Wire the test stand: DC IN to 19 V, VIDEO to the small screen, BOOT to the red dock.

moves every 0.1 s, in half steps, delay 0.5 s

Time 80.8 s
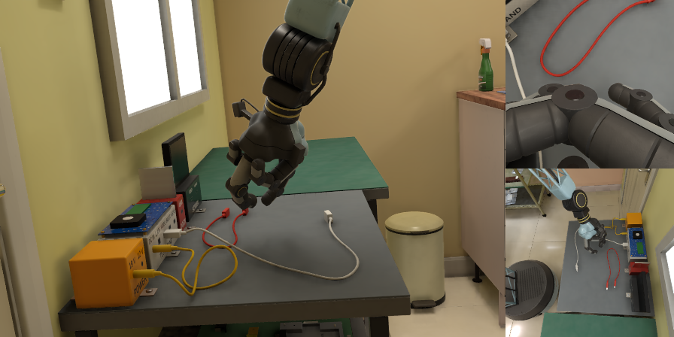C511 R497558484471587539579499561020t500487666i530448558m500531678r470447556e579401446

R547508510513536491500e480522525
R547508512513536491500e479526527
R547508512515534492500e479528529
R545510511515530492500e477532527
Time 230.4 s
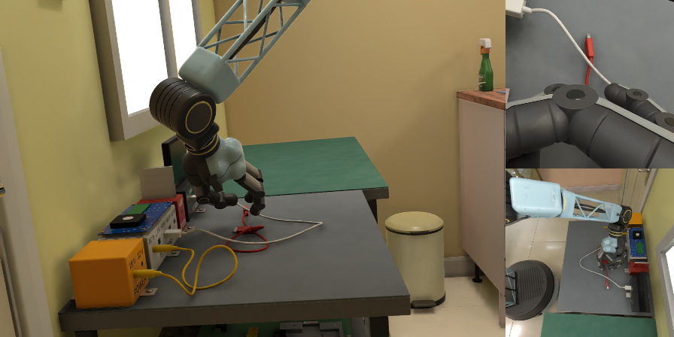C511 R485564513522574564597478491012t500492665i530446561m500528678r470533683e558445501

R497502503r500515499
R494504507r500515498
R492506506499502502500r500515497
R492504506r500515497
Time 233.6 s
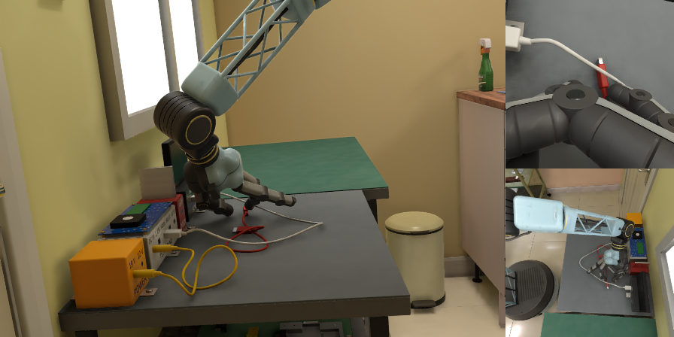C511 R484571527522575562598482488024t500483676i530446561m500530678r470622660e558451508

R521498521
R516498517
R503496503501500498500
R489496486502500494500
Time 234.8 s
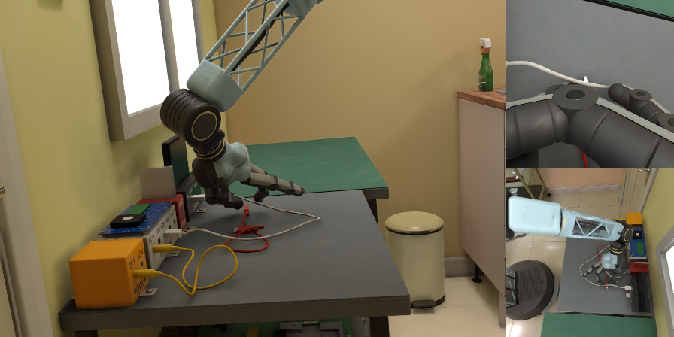C511 R488569530527573563596476487024t500483676i530446561m500530678r470621660e558447511

Rr500494505
Rr500488509
Rr500487509
Rr500487508
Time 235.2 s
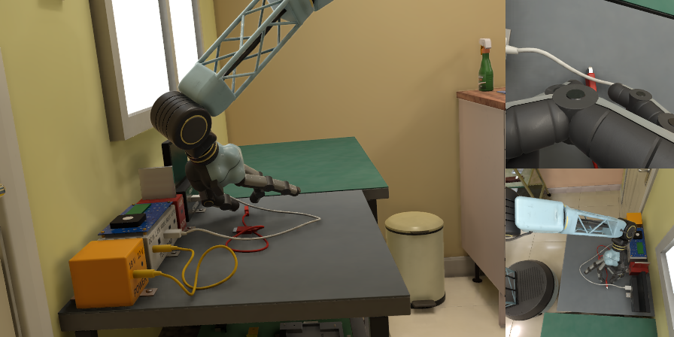C511 R487569528529572563596474487024t500483676i530446561m500530678r470621660e558452507

Rr500488507
Rr500489506
Rr500491504
hold
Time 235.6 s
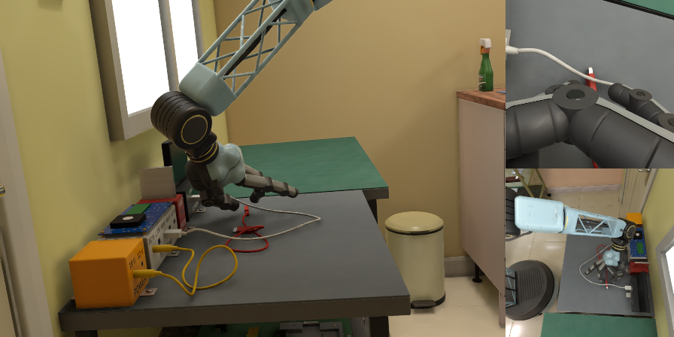C511 R487569528528572563596474487024t500483676i530446561m500530678r470613666e558452507

Rr500495502
Rr500495502
Rr500495501
Rr500496501
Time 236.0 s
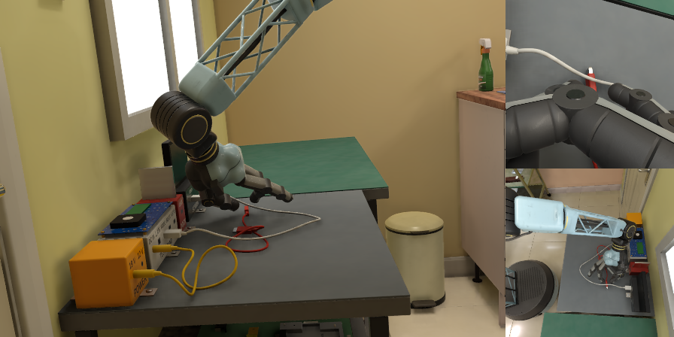C511 R487569528528572563596474487024t500483676i530446561m500530678r470599674e558452507

Rr500496501
R501498496496500499500r500495501
R502498494494500500500
R499496496492500500500r500496500
R501498496492500500500r500496500
R501500496490502499500t500500499r500496500
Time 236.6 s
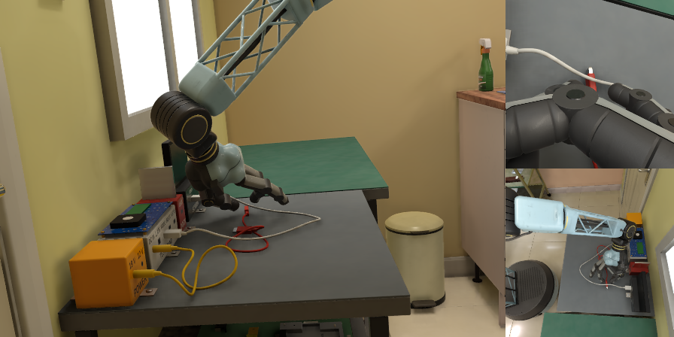C511 R487569528528572563596474487024t500483676i530446561m500530678r470590677e558452507

R501500496490502499500t500501498r500495500
R501498498490502499500t500500498r500495500
R501498498492500500500r500495500
R501498498492500500500t500500498r500495500
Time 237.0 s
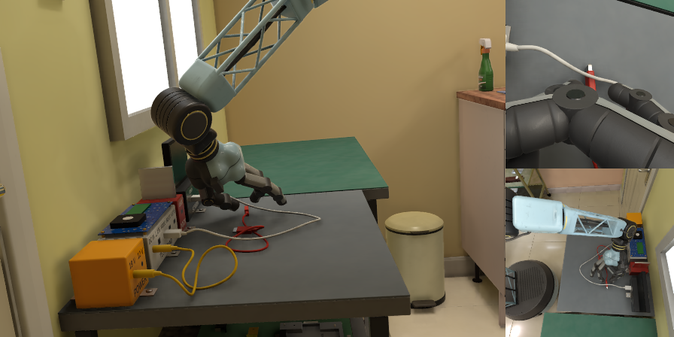C511 R487568527528574561596473488023t500484676i530446561m500530678r470585678e558450509

R501498496490502499500t500501498r500495500
R501498498490502499500t500502498r500497500
R501498498490500499500t500503498
R501498498490500499500t500503498e504496522
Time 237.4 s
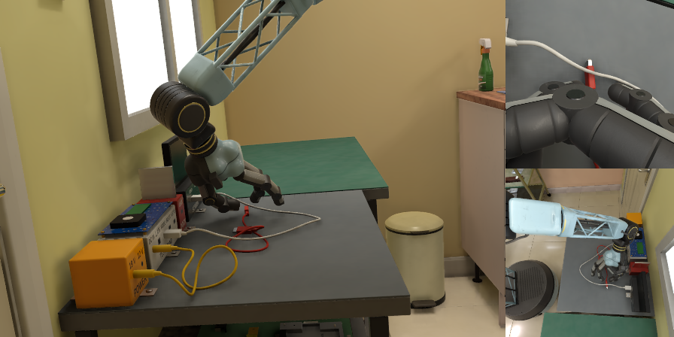C511 R487568526529578556595472489022t500485674i530446561m500530678r470580678e558449512

R501498498490502499500t500503498
R501500498490502499500t500503498
R501502496492500500500t500503497
R500498494492500500500
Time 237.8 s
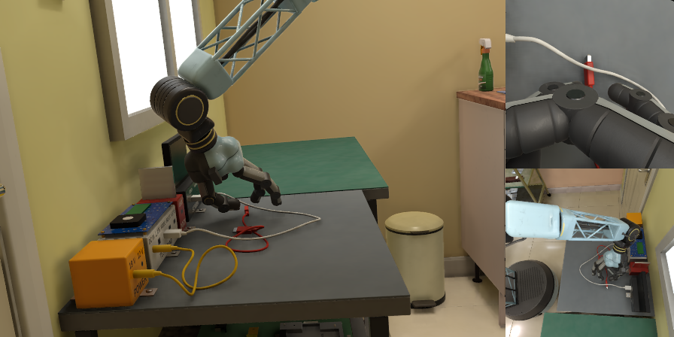C511 R487568526530581550595471490021t500486671i530446561m500530678r470573678e559448515

R500496494492502500500t500502497
R501498496t500502497
Rt500502498
hold
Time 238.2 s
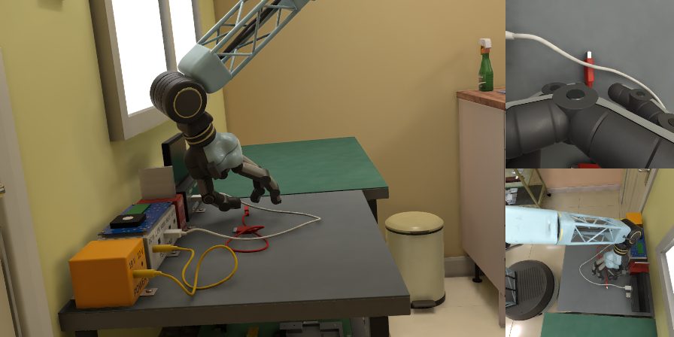C511 R487568525531584544595469492019t500489670i530446561m500530678r470573678e559447519

hold
R500508508510502501500
R500514515522504504500
R501520517522504504500
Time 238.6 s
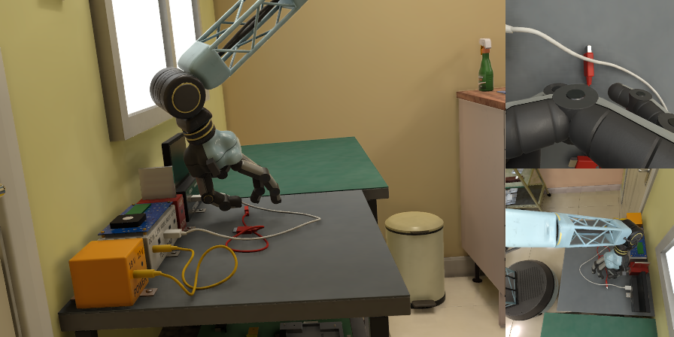C511 R487568524531587539595469493015t500492666i530446561m500530678r470573678e560447521

R501520519518504503500
R501524519
R500522513
R502514507502500501500
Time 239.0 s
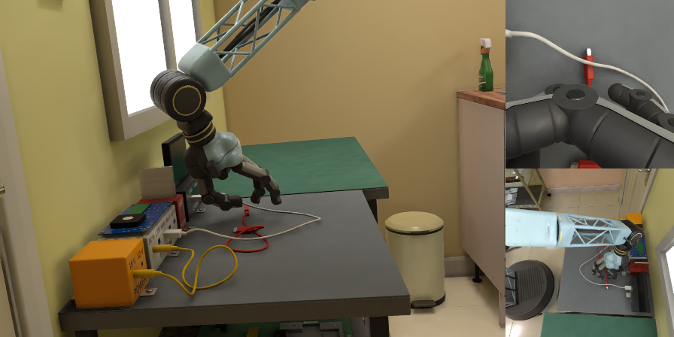C511 R487569525531585543595470490014t500493665i530446561m500530678r470573678e560447520

hold
hold
hold
R499500502494500498500
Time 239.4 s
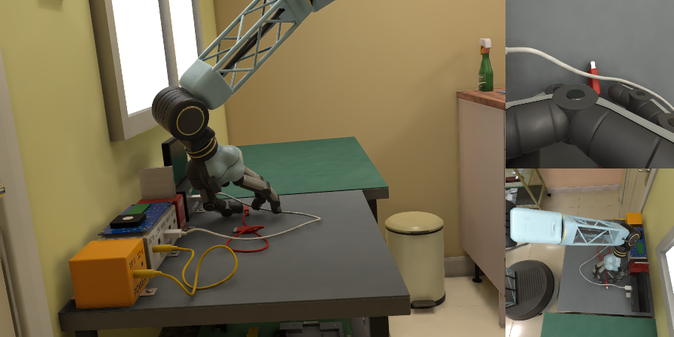C511 R487573529531581550595473485014t500493665i530446561m500530678r470573678e559452515

R501502504489500495500
R500502506
R499500502496500499500
Rt500501497
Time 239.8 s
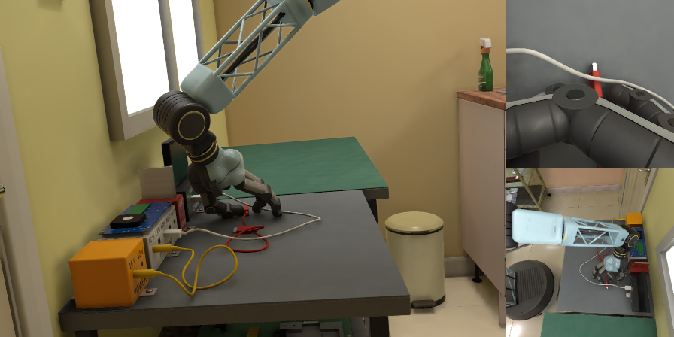C511 R487575529531580551595473485014t500493665i530446561m500530678r470573678e559454514

Rt500499498
Rt500500499m500493501
Rt500500501m500487496
Rt500500502m500487496
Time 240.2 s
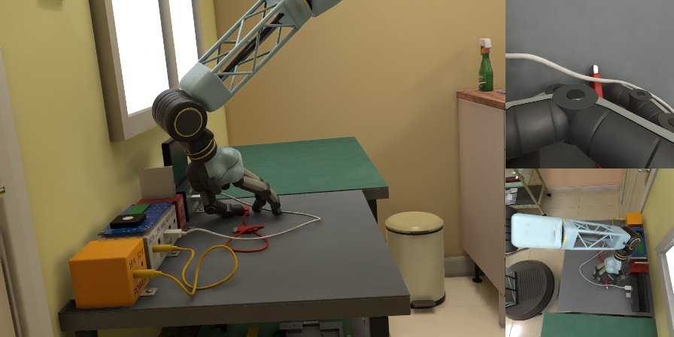C511 R487575530533582547594470486014t500493665i530446561m500530678r470573678e559455516

Rm500487496
Rm500487495
Rt500501499
Rt500501497
hold
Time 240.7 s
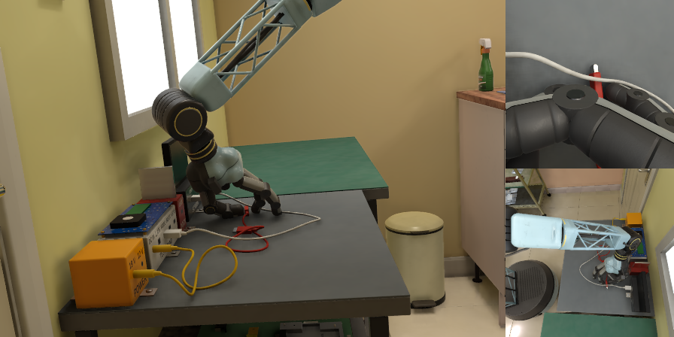C511 R487575530533582546594470487011t500493663i530446561m500528679r470573678e559455517

hold
Rt500503497
hold
hold
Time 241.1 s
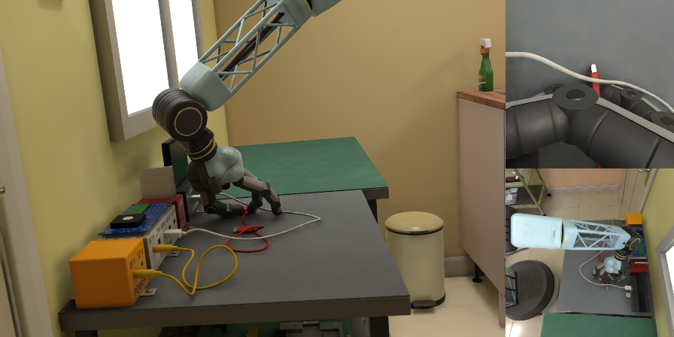C511 R487575530533582546594470487003t500492665i530446561m500519675r470573678e559455517

R501498484
R500492465
R500486452
R498482451
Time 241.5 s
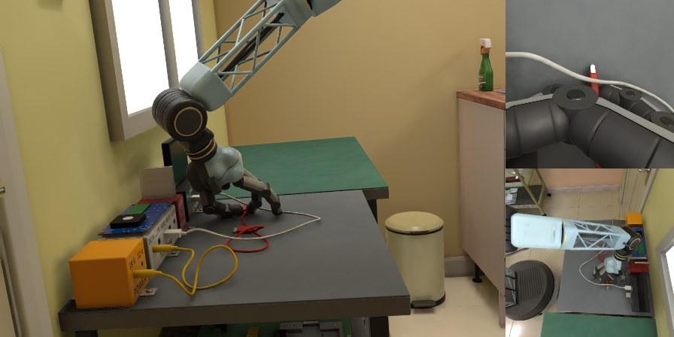C511 R487575530533582546594470487003t500491663i530446561m500518675r470573678e559455517

R494476457
R492468462
R495462475e499480496
R497462489
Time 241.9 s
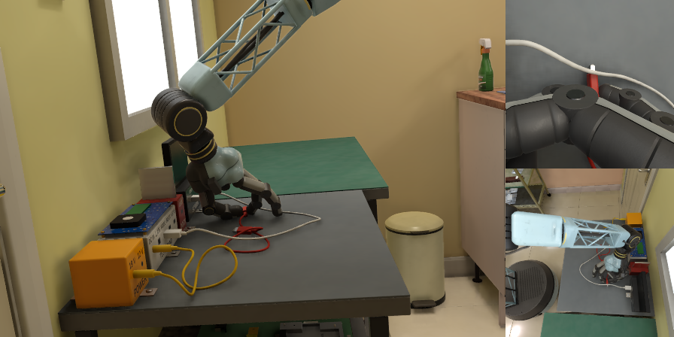C511 R487575528533582546594470487003t500491663i530446561m500517675r470573678e559454515

R499476498
hold
R500500500
hold
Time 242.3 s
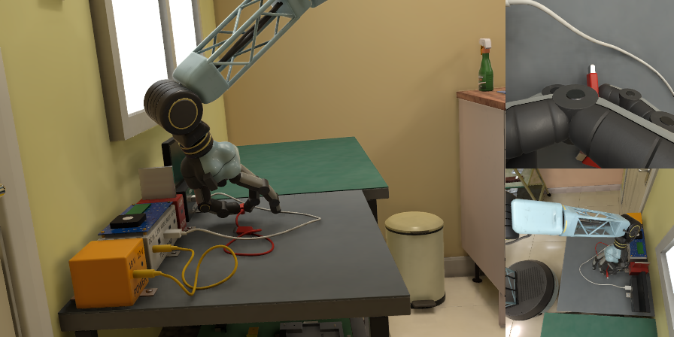C511 R486569517532582547595470487003t500491663i530446561m500517675r470573678e558451510

hold
Rt500511501r500486502
hold
Rt500510500r500486501
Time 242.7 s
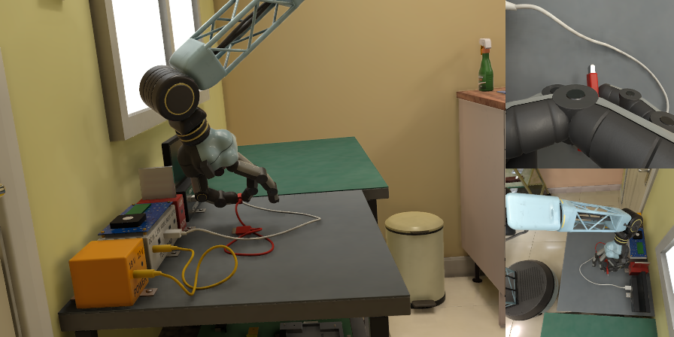C511 R486564515532582546595470487003t500491663i530446561m500517675r470573678e558447510

Rt500507499m500487494r500486501
Rm500485494r500486500
Rr500486500
Rr500486499
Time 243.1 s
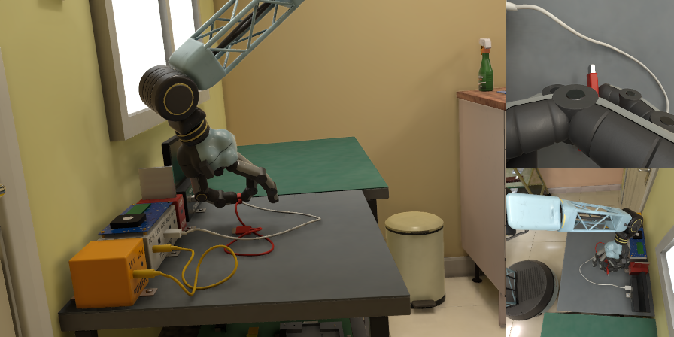C511 R486564515533582546594470487003t500491663i530446561m500517675r470573678e558448510

Rr500488499
hold
hold
R501490498496496505500
